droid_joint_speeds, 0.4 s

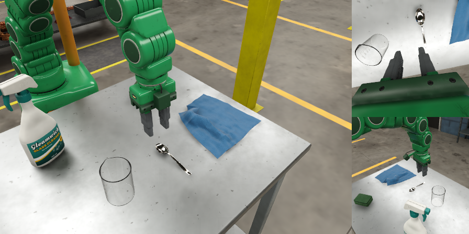R joints -15 11 -1 17 1 25 11, 696 180 160, 6 1 -100, -8 100 0, 36. Camera 1151 -48 618, -65 40 -64, 53 85 1

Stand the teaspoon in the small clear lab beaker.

[-0.06, 0.12, -0.04, -0.05, 0.02, -0.10, -0.06, 0.61]
